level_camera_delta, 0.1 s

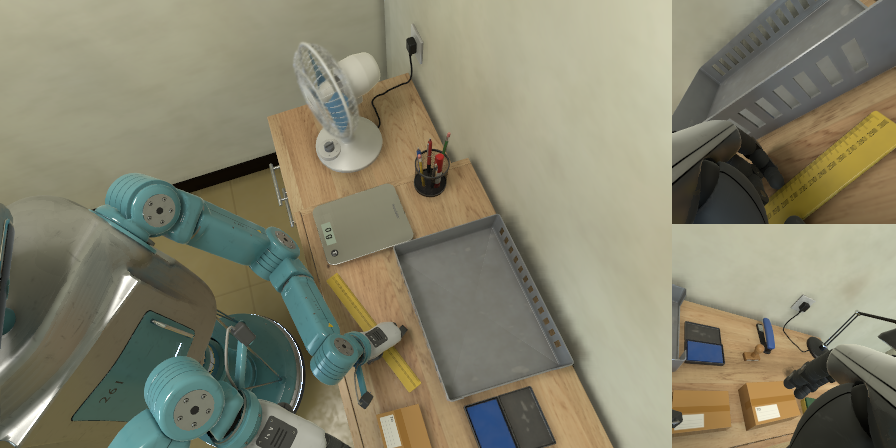R -127 658 -11, 0 100 0, 87 0 -49, 96, tips 15 -12 123, 21 106 124, 4 106 125. L -28 999 158, -2 100 -2, -78 -3 -63, 17, tips 17 -23 107, 17 -68 108, 6 -43 70. Camera 996, -12 90 42, 99 14 0

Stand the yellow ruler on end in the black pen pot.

R500500500 L500483500500500500485t500489496i502513495m500500497
